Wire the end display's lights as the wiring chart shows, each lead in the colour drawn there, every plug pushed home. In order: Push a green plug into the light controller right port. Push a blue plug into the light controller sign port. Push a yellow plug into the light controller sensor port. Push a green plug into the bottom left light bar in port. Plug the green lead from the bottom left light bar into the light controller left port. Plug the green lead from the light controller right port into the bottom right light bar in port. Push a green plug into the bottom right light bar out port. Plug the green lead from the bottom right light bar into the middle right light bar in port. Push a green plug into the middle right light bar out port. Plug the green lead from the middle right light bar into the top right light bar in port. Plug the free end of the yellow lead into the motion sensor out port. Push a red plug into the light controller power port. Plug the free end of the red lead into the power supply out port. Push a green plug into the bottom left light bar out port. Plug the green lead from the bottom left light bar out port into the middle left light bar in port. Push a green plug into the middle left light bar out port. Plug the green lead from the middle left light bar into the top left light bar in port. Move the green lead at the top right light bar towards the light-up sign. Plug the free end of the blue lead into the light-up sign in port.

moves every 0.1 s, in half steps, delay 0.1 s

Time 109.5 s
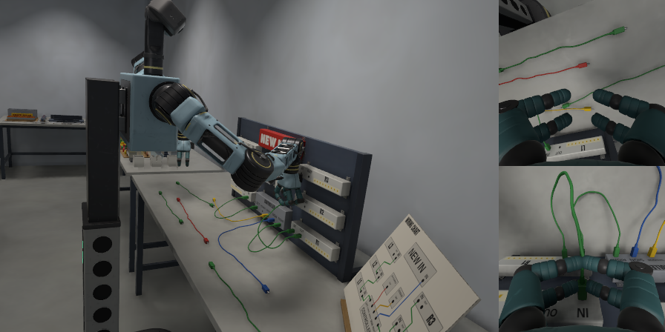C513 R544602553504600502455500589000t519496607i519506608m481511607r481489608e507555484 L430602665503600500485501599024t519520609i519480609m481480609r481520609e382487663

hold
hold
R506498499
R501498496
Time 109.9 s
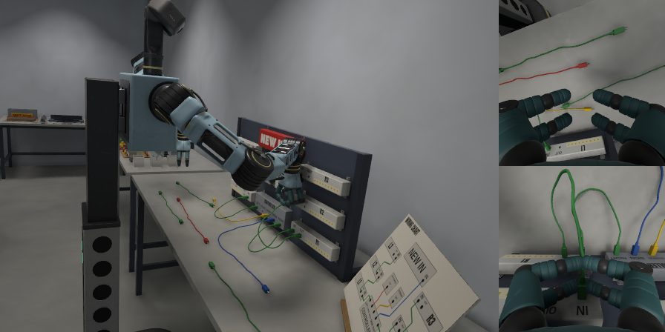C513 R544603553504600502455500589000t519496607i519506608m481511607r481489608e507554484 L430602665503600500485501599024t519520609i519480609m481480609r481520609e382487663

R500498496
hold
hold
hold
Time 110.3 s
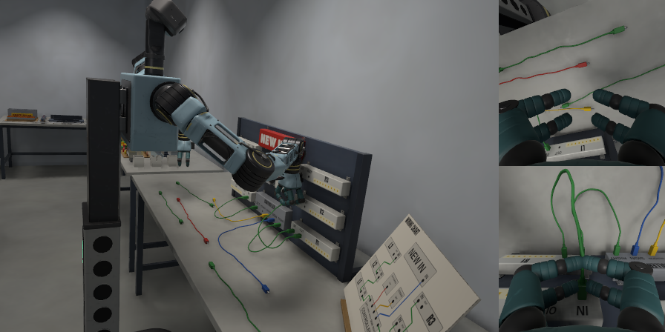C513 R544603553504600502455500589000t519496607i519506608m481511607r481489608e507554484 L430602665503600500485501599024t519520609i519480609m481480609r481520609e382487663

Rt500513488i500480479r500521480
Rt500507492i500486486m500484486r500515486
Rt500495499i500501496m500497496r500502496
Rt500486502i500513501m500507501r500492501
Rt500484503i500516502m500509502r500490502
Rt500485503i500516503m500509502r500490502
Rt500494500i500508501m500506501r500495501
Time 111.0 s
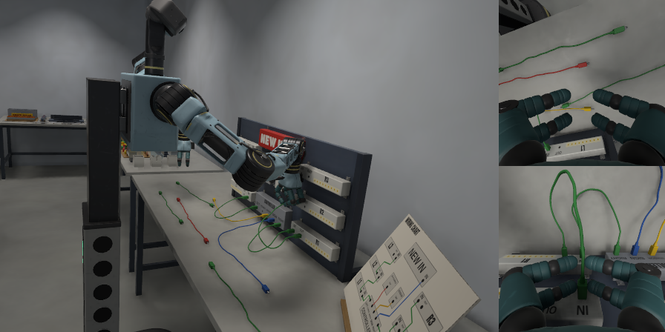C513 R545602553504600502455500589018t519482609i519516608m481517608r481483608e507554484 L430602665503600500485501599024t519520609i519480609m481480609r481520609e382487662

Rt500499500i500502500m500502500
R496496497t500502500i500499500r500501500
R491484493m500499500
R486472482500502500500t500501500
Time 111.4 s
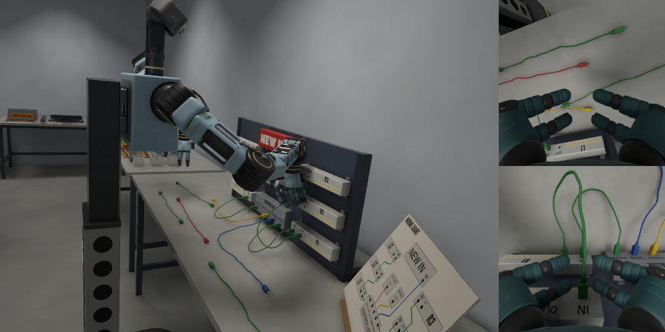C513 R544602553504600502455500589026t519479609i519521609m481521609r481479609e507554483 L430602665503600500485501599024t519520609i519480609m481480609r481520609e382486662

R478468450500512500500
R474476417500522502500
R478502388498532502500
R482530373498540502500
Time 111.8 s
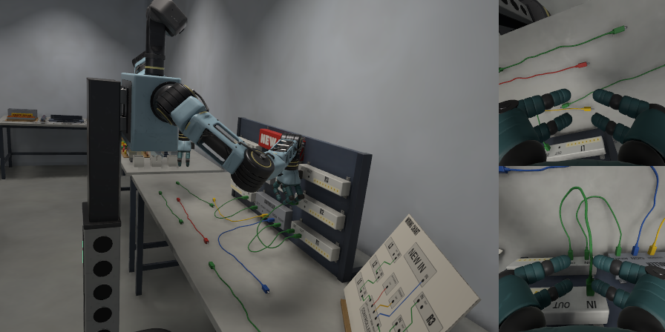C513 R541598544504600502462500592025t519480609i519520609m481520609r481480609e505553472 L430602665503600500485501599024t519520609i519480609m481480609r481520609e382486662

R488548368498546502500
R488552370498550502500
R486546373498554500500
R484542373498556500500
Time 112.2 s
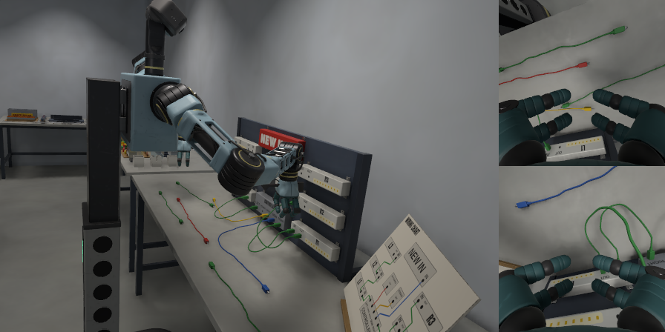C513 R538606520503600500492500600025t519480609i519520609m481520609r481480609e496548455 L430602665503600500485501599024t519520609i519480609m481480609r481520609e382487662

R480536373500556500500
R480532373500558502500
R478530374500558502500
R476528374498558500500
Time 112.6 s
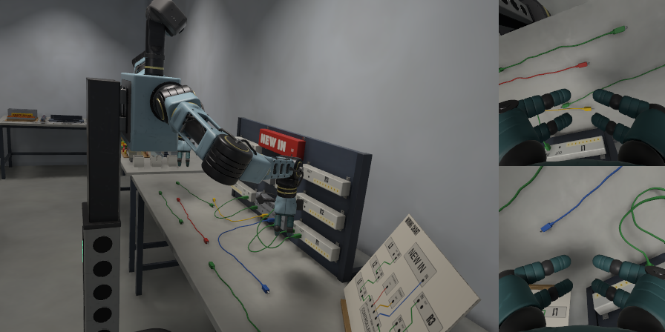C513 R535612499503600499525500597025t519480609i519520609m481520609r481480609e488534442 L430602665503600500485501599024t519520609i519480609m481480609r481520609e382487663

R474528374498558500500
R472530374498558500500
R472532374500558502500
R470536373500556502500
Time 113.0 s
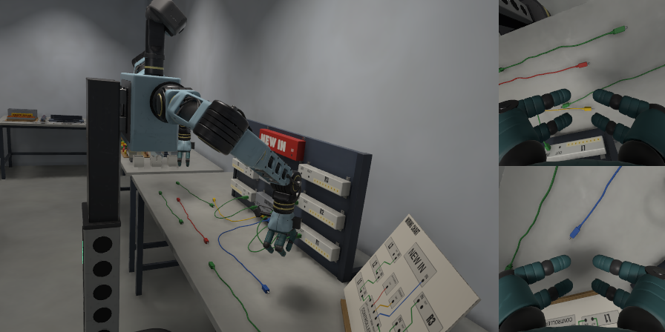C513 R531617481502600498553500585025t519480609i519520609m481520609r481480609e486515438 L430602665503600500485501599024t519520609i519480609m481480609r481520609e382487663

R472536370500554500500
R475534366500552500500
R477532364500550500500
R479534362498546500500
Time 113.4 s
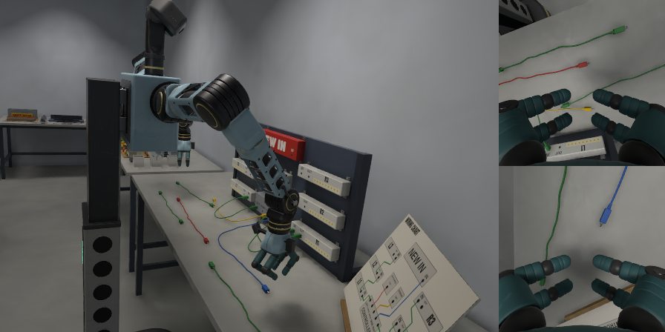C513 R527623459501600498577500564025t519480609i519520609m481520609r481480609e486507438 L430602665503600500485501599024t519520609i519480609m481480609r481520609e382487663

R479540364498536500500
R482544371498526500500
R486544401498516500500
R488540433
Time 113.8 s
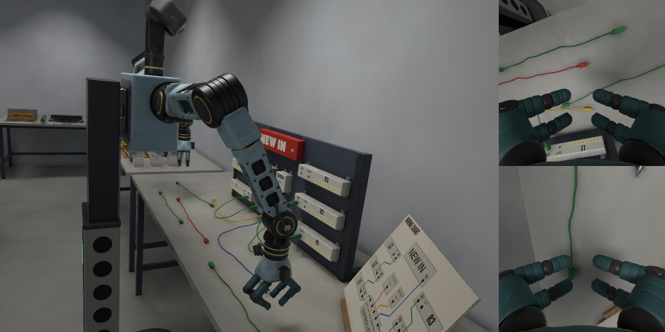C513 R524630437500600498588501547025t519480609i519520609m481520609r481480609e485510437 L430602665503600500485501599024t519520609i519480609m481480609r481520609e382487663

R492526467
R494512487
hold
hold
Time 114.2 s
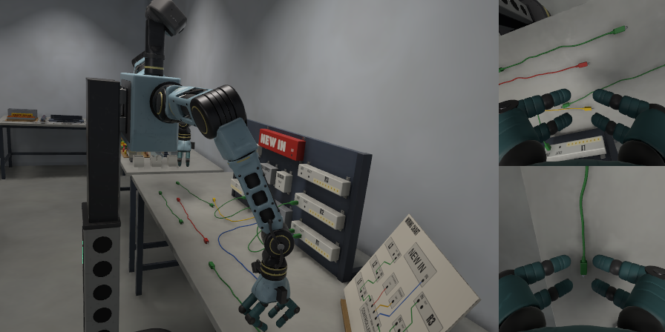C513 R523635431500600498589501545025t519480609i519520609m481520609r481480609e484514437 L430602665503600500485500599024t519520609i519480609m481480609r481520609e382487663

hold
hold
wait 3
R498498502
hold
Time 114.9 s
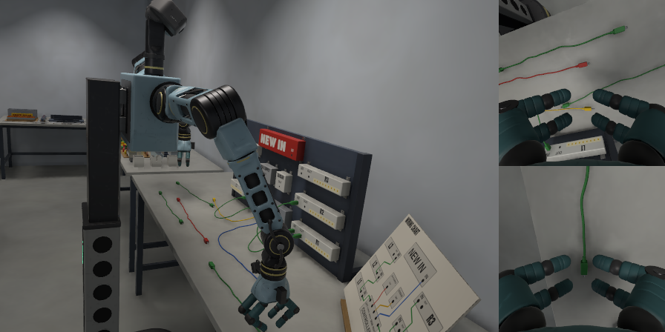C513 R523635431500600497589501545025t519480609i519520609m481520609r481480609e484514437 L430602665503600500485501599024t519520609i519480609m481480609r481520609e382487663

hold
hold
R500514500502500498500
R502530502
R504546501502502498500
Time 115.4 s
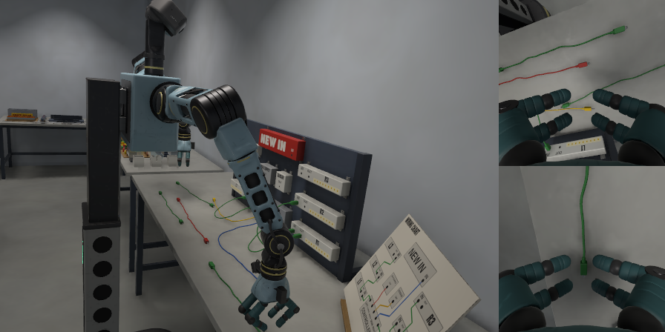C513 R523636431500600498589501545025t519480609i519520609m481520609r481480609e484516437 L430602665503600500485501599024t519520609i519480609m481480609r481520609e382487663

R504550501500502498500
R502546500
R500538500
R498526500
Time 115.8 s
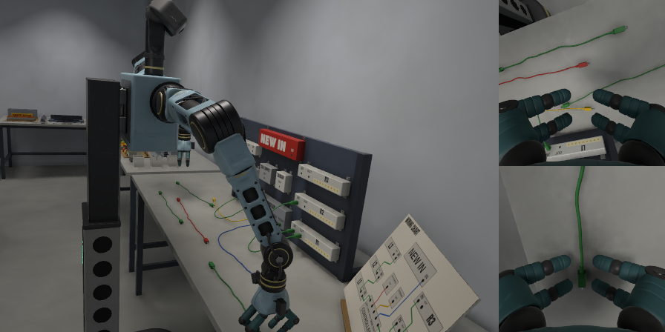C513 R524644431501600498590500544025t519480609i519520609m481520609r481480609e484524437 L430602665503600500485501599024t519520609i519480609m481480609r481520609e382487663

R498518500
hold
hold
hold
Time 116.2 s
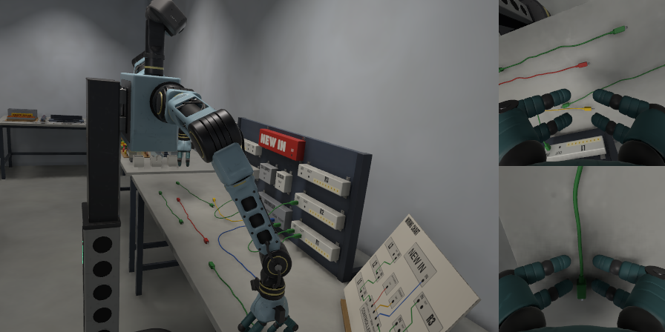C513 R524647431501600498590500544024t519480609i519520609m481520609r481480609e484526437 L430602665503600500485501599024t519520609i519480609m481480609r481520609e382487663

Rt500505500i500495500m500495500r500505500
hold
Rt500505500m500495500r500505500
Rt500505500i500495500m500495500r500505500
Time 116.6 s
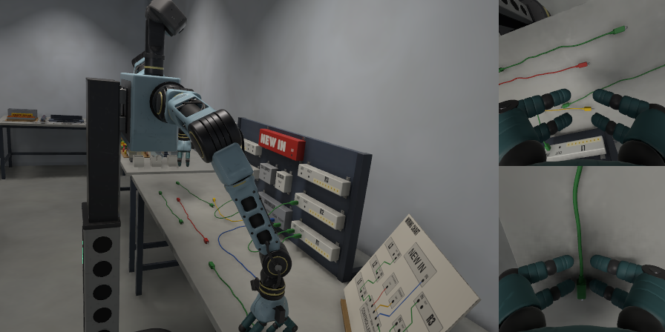C513 R524647431501600498590500544016t519484609i519516609m481516609r481484609e484527437 L430602665503600500485501599024t519520609i519480609m481480609r481520609e382487663

Rt500505500i500495500m500495500r500505500
Rt500505500m500495500r500505500
Rt500505500i500495500m500500499r500499500
Rt500505500i500495500m500501499r500499499
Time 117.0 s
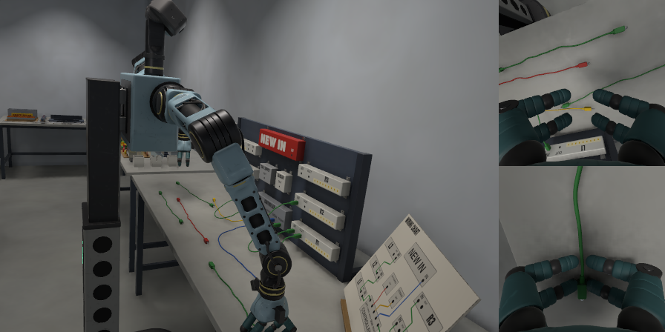C513 R524647431501600498590500544005t519490609i519511609m481513610r481487610e484526437 L430602665503600500485501599024t519520609i519480609m481480609r481520609e382487663

Rt500505500m500501499r500499499
Rt500505501i500495501
Rt500505500i500495500
Rt500505500i500499500
